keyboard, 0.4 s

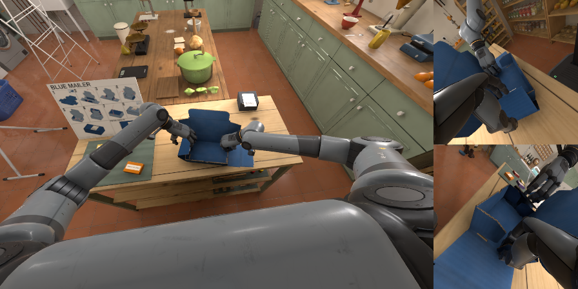R 59 694 390, 2 99 13, -99 0 11, 0, tips 16 35 123, 24 48 124, 6 49 123, -13 50 120. L -166 613 381, -9 100 0, -100 -9 -1, 58, tips 17 -12 124, 27 -85 125, 6 -88 124, -16 -86 121. Head -8 59. Camera 1493, 0 85 52, 100 0 0

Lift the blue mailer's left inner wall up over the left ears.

L> a14 f14 s4 j2 x4 index 0 3 0 middle 0 3 0 ring 0 4 0
